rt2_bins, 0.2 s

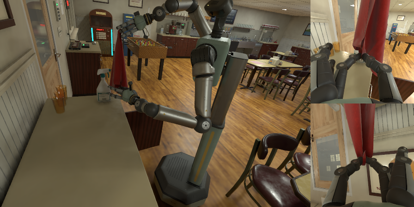R 555 271 1454, 76 45 -47, -49 87 3, 0, tips 0 -5 145, 23 89 140, 0 9 147, -23 78 145. L 502 351 1128, 88 -47 0, -47 -88 -1, 0, tips 0 8 145, 23 -78 145, 0 -7 148, -23 -79 144. Camera -28 1111 1562, 31 -81 -49, -90 -41 11

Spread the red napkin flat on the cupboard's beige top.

0 128 128 128 128 128 128 254 128 128 128 128 128 128 128 128 128 128 128 128 128 128 128 128 128 128 255 128 128 128 128 128 128 128 128 128 128 128 128
